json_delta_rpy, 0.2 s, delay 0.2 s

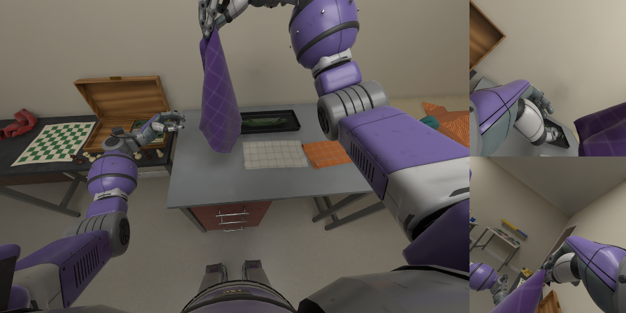R 512 14 1298, -3 65 -76, -4 76 65, 0, tips 15 48 124, 28 50 126, 6 52 126, -10 43 56. L 533 157 1016, 1 -100 -8, -100 -1 -2, 26, tips 15 -26 124, 24 -67 125, 6 -67 125, -10 -40 66. Base. Head -5 55. Camera 73 -7 1425, 57 -5 -82, -9 -100 0

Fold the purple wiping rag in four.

{"right": {"position": {"x": 4.2, "y": 0.0, "z": 10.0}, "rotation": {"roll": 0.3, "pitch": 0.2, "yaw": -4.6}}, "left": {"position": {"x": -13.5, "y": -4.1, "z": -14.7}, "rotation": {"roll": -4.3, "pitch": -0.4, "yaw": 2.6}}}
